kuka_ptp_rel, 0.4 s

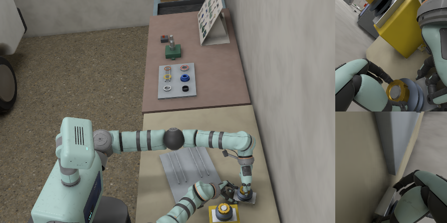R joints 96 4 -84 51 44 -36 9, 651 197 10, 79 -7 -60, 9 100 0, 34, tips 13 8 105, 13 70 105, 6 38 53. L joints 89 36 -48 28 132 -98 -40, 684 193 62, 0 -1 -100, -23 97 -1, 23, tips 14 -15 104, 13 -63 105, 6 -38 52. Torso joints 196. Base. Camera 701 -789 1383, -21 72 -66, 98 18 -12

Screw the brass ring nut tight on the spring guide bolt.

R: GRIP(18.9)
L: PTP_REL {A1 -3.02, A2 4.20, A3 -0.99, A4 10.51, A5 -3.21, A6 6.55, A7 7.69}
L: GRIP(20.6)
L: SET_thumb({thumb_x 0.9, thumb_y 12.3, thumb_z 2.1})
L: SET_index({index_x -1.4, index_y -12.3, index_z 2.1})
